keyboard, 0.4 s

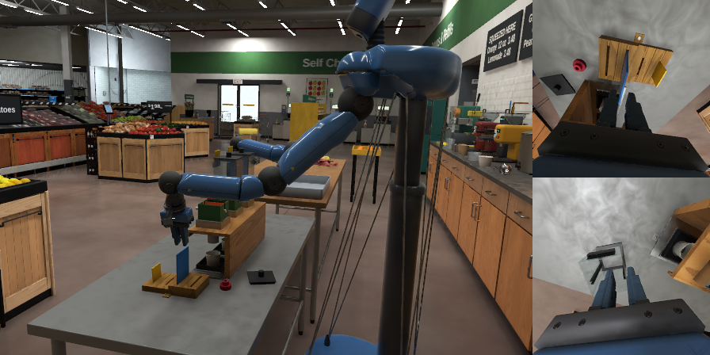R -141 417 2021, 0 100 0, 33 0 -94, 23. L -273 456 1291, 8 95 30, -97 0 25, 18. Base. Camera 634, 0 18 98, 100 -3 0

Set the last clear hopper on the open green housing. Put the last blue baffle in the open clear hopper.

R> a1 f15 s8
